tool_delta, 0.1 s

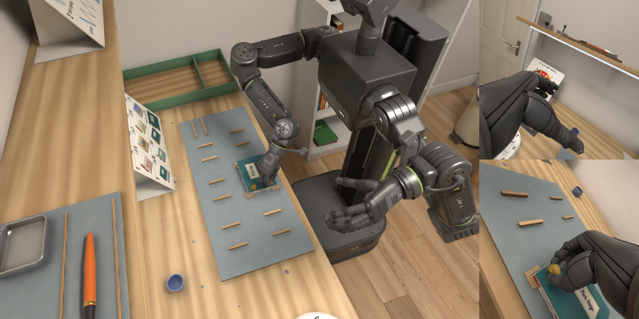R 40 900 656, 1 100 0, -73 1 -69, 13, tips 12 26 104, 20 51 105, 5 51 105, -9 36 47, -18 35 43. L 146 536 340, -85 41 32, 39 8 92, 81, tips 13 10 103, 18 -89 104, 3 -90 105, -11 -90 102, -24 -88 86. Base. Camera 946, -6 76 64, 100 7 0

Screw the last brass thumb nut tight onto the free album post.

R502502499499500550487t502512497i499493498m500494498r500499500l500500500 L499499500500500500500t500500500r500500500 B500500500
